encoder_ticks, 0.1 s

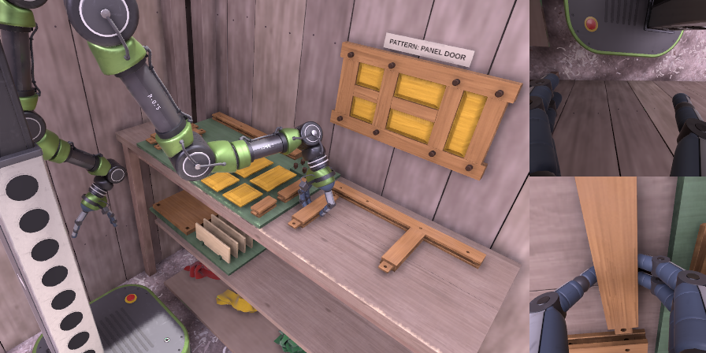R joints 19 18 77 -36 -82 -109, 549 -448 869, 0 3 -100, -1 100 3, 38, tips 0 -28 145, 12 27 146, -12 27 146. L joints 0 -20 68 0 -98 0, 109 220 619, -17 0 -98, -98 0 17, 126, tips 0 75 145, 12 -74 147, -12 -74 147. Torso joints 706. Base. Camera -247 -952 1574, 62 56 -54, 70 -72 5
2266,2248,2930,1636,1117,810,38,0,-28,145,12,27,146,-12,27,146,2044,1821,2824,2050,931,2051,126,0,75,145,12,-74,147,-12,-74,147,706,0,0,2048

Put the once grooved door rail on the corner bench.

2259,2259,2913,1634,1117,819,23,0,-17,143,12,18,144,-12,18,144,2045,1821,2824,2050,931,2051,126,0,75,145,12,-74,147,-12,-74,147,706,0,0,2048
